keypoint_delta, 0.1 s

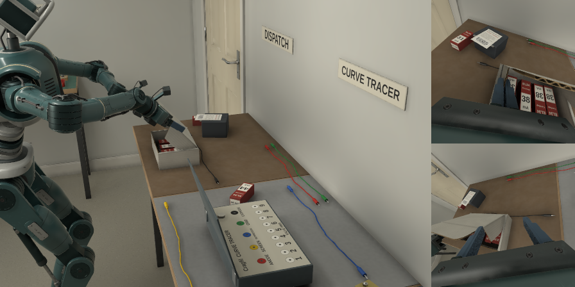R -165 574 1593, 53 61 58, 58 24 -78, 83. L -243 650 1877, 78 59 22, 29 -3 -96, 2. Base. Camera 785, -1 38 92, 100 3 0

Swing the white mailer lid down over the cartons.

R534491486452488522491512518 L502502500497505503499504495 B500500500
